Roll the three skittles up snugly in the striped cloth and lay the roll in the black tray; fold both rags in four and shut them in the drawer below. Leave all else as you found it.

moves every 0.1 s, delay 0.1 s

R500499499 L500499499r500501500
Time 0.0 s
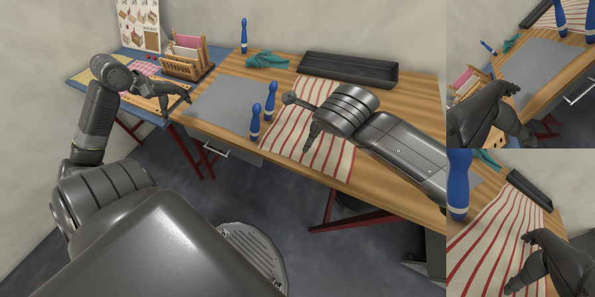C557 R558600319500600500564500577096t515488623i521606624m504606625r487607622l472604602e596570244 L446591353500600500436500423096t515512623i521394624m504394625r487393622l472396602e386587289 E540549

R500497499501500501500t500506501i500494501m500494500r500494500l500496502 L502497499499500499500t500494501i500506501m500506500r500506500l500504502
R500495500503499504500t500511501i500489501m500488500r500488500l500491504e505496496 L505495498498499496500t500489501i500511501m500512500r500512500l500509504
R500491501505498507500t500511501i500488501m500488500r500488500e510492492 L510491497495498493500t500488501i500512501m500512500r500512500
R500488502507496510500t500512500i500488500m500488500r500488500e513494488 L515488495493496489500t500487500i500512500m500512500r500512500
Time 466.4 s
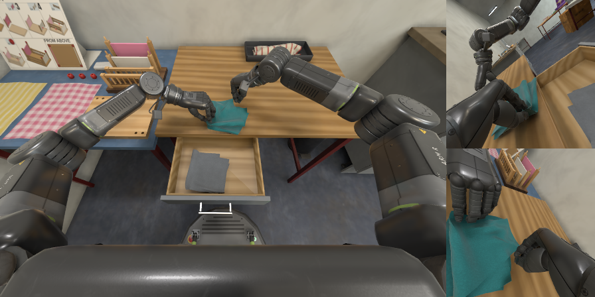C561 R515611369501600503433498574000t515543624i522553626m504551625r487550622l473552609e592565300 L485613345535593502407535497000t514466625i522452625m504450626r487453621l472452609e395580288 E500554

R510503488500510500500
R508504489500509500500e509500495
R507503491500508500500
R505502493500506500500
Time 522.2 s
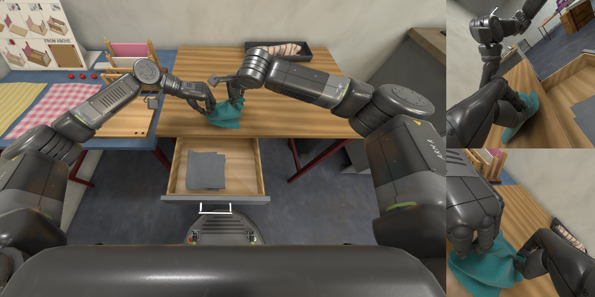C561 R507604362499600503474497597001t514533624i517548625m504548625r488547622l473549610e586561303 L485604346535593502407535497000t514466625i522452625m504450626r487453621l472452609e395576290 E500554

R501502499 L500502499
R501505499 L500505499
R501511500 L500509499
R501514501e500504500 L500511498
R501517501 L500513498
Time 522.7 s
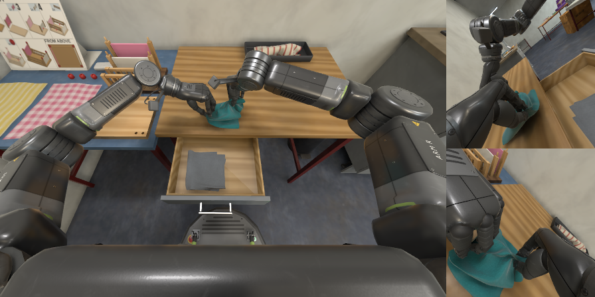C561 R507606362499600503474497597001t514533624i517548625m504549625r488547622l473549610e586562303 L485606346535593502407535497000t514466625i522452625m504450626r487453621l472452609e395577290 E500554

R502517501 L499514498
R502516500 L499513499
R502514500 L500512498
R501510500 L500508498
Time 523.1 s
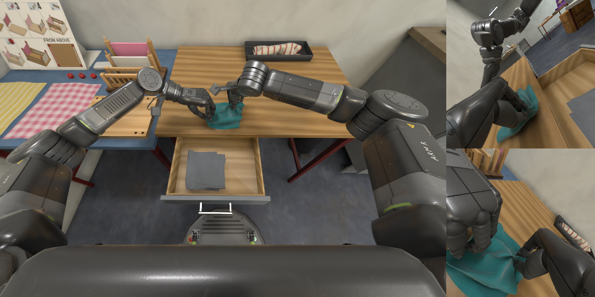C561 R507613362499600503474497597001t514533624i517548625m504549625r488547622l473549610e586564303 L485611345535593502407536497000t514466625i522452625m504450626r487453621l472452609e395580288 E500554

R501507500 L500505499
L500502499
hold
hold
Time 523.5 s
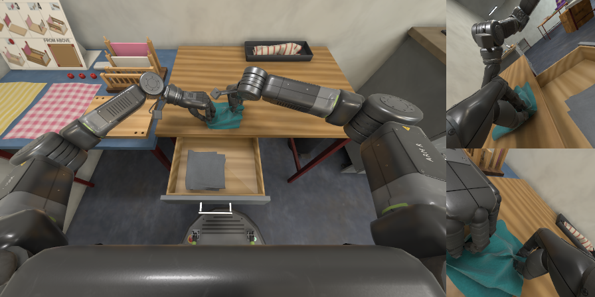C561 R508616363499600503474497597001t514533624i517548625m504549625r488547622l473549610e586566302 L485614345535593502407536497000t514466625i522452625m504450626r487453621l472452609e395581288 E500554

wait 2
R500498499t502518494i502490496m500497498r500503500l499502500
R500497499t502507498i503502500m500508500r499510501l497512501
Rt501494500i503518501m500519501r499520501l498520501
Rt500489500i502523501r500521500l500519500
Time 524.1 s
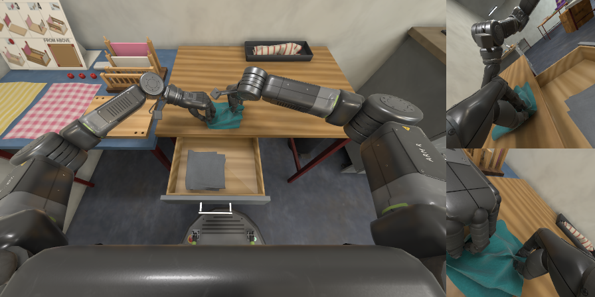C561 R508616363499600503474497597002t515533624i519548625m504551625r487550622l472552610e586566302 L485614345535593502407535497000t514466625i522452625m504450626r487453621l472452609e395581288 E500554

Rt500486501i502522499m500516500r501515500
Rt500492500i501511499r501508499l502506499
Rl501505499
R501499499
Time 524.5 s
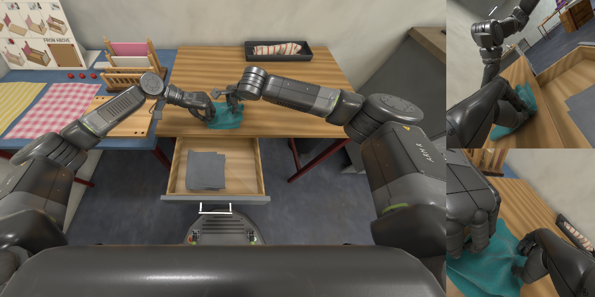C561 R508616363499600503474497597035t515521624i521572625m504571625r488571622l472571610e586566302 L485614345535593502407535497000t514466625i522452625m504450626r487453621l472452609e395581288 E500554

hold
hold
hold
R500498499
R501494499
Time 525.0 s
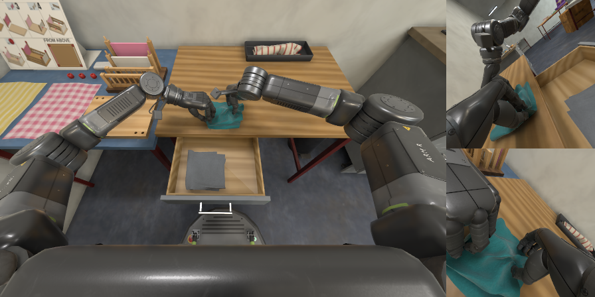C561 R508616363499600503474497597037t515521624i521572625m504573625r488573622l473575609e586566302 L485614345535593502407535497000t514466625i522452625m504450626r487453621l472452609e395581288 E500554

R501489499
R502483498
R503479497
R505480495500501500500
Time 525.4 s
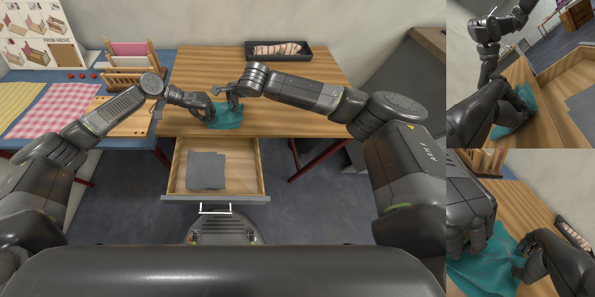C561 R508612362499600503474497597037t515521624i521572625m504573625r488573622l473575609e587564302 L485614345535593502407535497000t514466625i522452625m504450626r487453621l472452609e395581288 E500554

R506483492499503500500
R509487486498504499500
R510489480498505499500e510492496
R510492477499504500500e512493495
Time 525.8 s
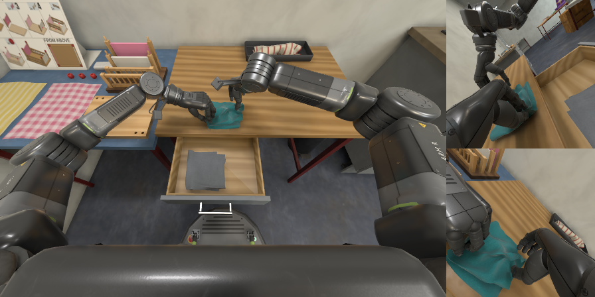C561 R511606359500600502478498597037t515521624i521572625m504573625r488573622l473575609e589561302 L485614345535593502407536497000t514466625i522452625m504450626r487453621l472452609e395581288 E500554

R509494477499504500500
R508497481
R505498486
R503499492499501500500
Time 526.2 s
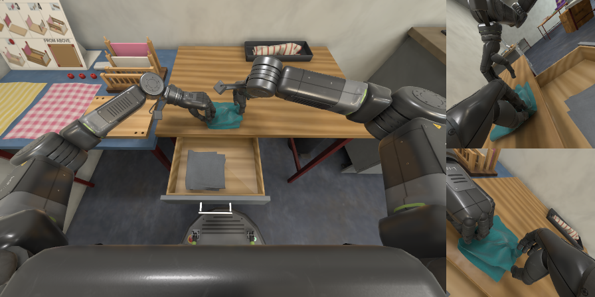C561 R514604351500600501482499598037t515521624i521572625m504573625r488573622l473575609e593560300 L485614345535593502407535497000t514466625i522452625m504450626r487453621l472452609e395581288 E500554

hold
hold
hold
R502498501499500500500t500502500i500498500m500498500r500497500l500497500
R504498504497501500500t500508500i500493500m500492500r500492500l500492500
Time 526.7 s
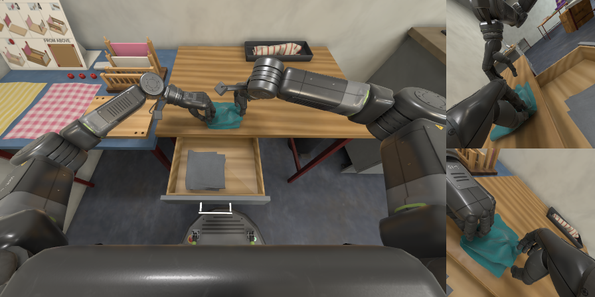C561 R514604350500600500483500599037t515521624i521572625m504573625r488573622l473575609e594560300 L485614345535593502407535497000t514466625i522452625m504450626r487453621l472452609e395581288 E500554

R506497508494503500500t500511500i500489500m500489500r500489500l500488500
R507497512491504500500t500510500i500490500m500493500r500495500l500495500
R506497514490504500500t500503500i500498500m500499500r500496500l500496500
R506497516489504500500t500498500i500499500m500498500r500498500l500498500
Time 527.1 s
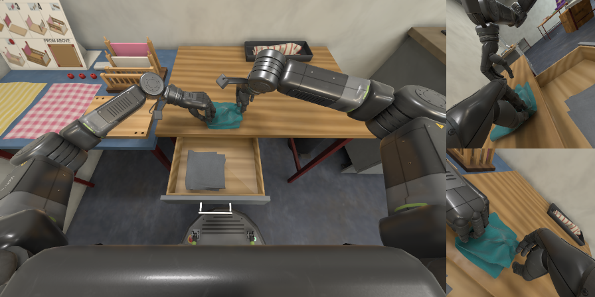C561 R516604352500600493486507599017t515531624i521562625m504563625r488563622l473565609e593559300 L485614345535593502407535497000t514466625i522452625m504450626r487453621l472452609e395581288 E500554

R505498516489505500500t500500501m500499500
R505498517489505500500t500506499i500495499m500498500
R504499516489505500500t500501500i500498500m500498500
R503500517488504500500t500502499m500499500
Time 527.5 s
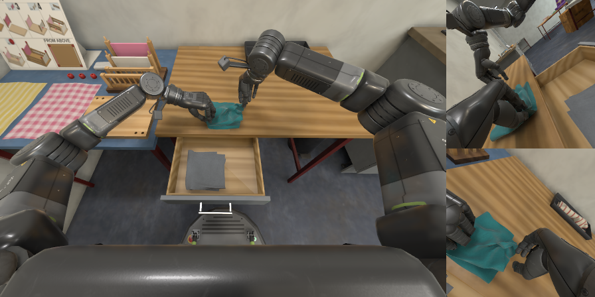C561 R518603358499597478492522597015t515532624i521561625m504562625r488561622l473563609e588557303 L485614345535593502407535497000t514466625i522452625m504450626r487453621l472452609e395581288 E500554

R501503518488504499500t501507498i500497499m500498499
R499506519489504499500t500501500i499500500m500499500
R498508517490503499500t500504499i500498499
R497508514491502500500t500507498i500496499m500498499
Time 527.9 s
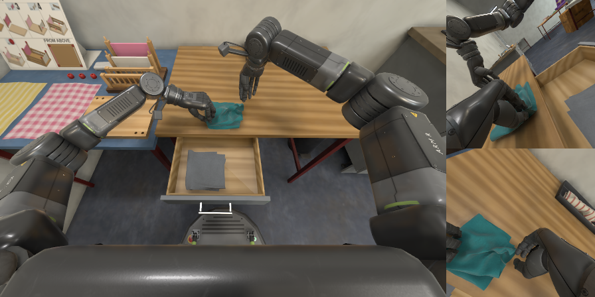C561 R518604365498593462497538593007t516537623i521558624m504560625r488561622l473563609e579557307 L485614345535594502407535497000t514466625i522452625m504450626r487453621l472452609e395581288 E500554

R497506510494502500500t499497501i500502501m500501500
R498504506496502500500
Rm500501501
hold
